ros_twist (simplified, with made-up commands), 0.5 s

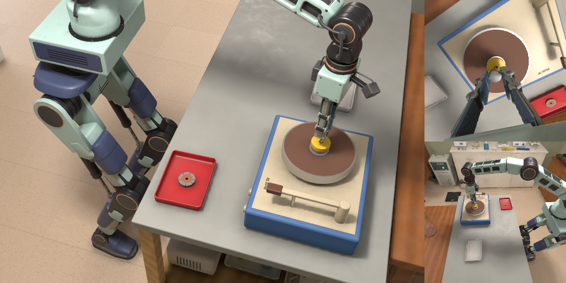R 682 -159 969, 0 0 -100, -24 -97 0, 25. Base. Camera 667 -1010 1822, -19 64 -75, 95 30 1

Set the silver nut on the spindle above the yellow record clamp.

twist: {linear: {x: 0.002, y: -0.008, z: -0.019}, angular: {x: 0.00, y: 0.00, z: 0.00}}
gripper: {position: 0.019}
cmd_vel: {linear: {x: 0.000, y: 0.000}, angular: {z: 0.000}}
